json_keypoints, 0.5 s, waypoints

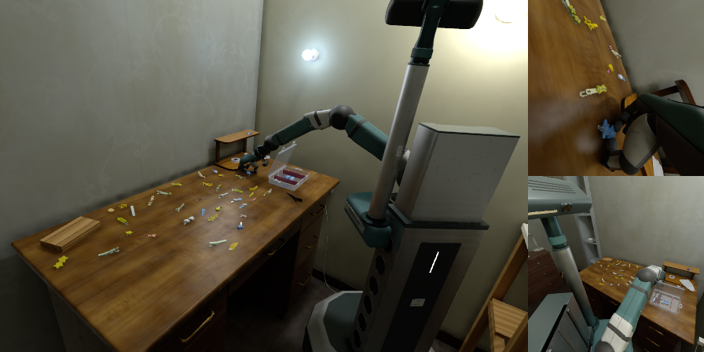R 540 567 748, 34 -6 -94, 28 96 4, 7, tips 17 27 106, 19 54 108, 6 43 74. Base. Camera -823 637 1342, 91 -10 -41, -8 -99 8
{"arm": {"points": [499.4, 574.9, 861.0, 536.4, 554.6, 747.9, 543.9, 580.2, 748.9], "thumb": [16.7, 27.0, 106.3], "index": [19.0, 54.0, 107.7], "middle": [6.1, 43.4, 74.0]}, "base": [0.0, 0.0, 0.000]}

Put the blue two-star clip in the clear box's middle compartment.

{"arm": {"points": [499.2, 574.2, 875.1, 536.7, 555.8, 762.0, 543.0, 577.2, 762.8], "thumb": [17.7, 29.9, 105.0], "index": [20.0, 51.4, 105.9], "middle": [6.2, 43.5, 68.9]}}
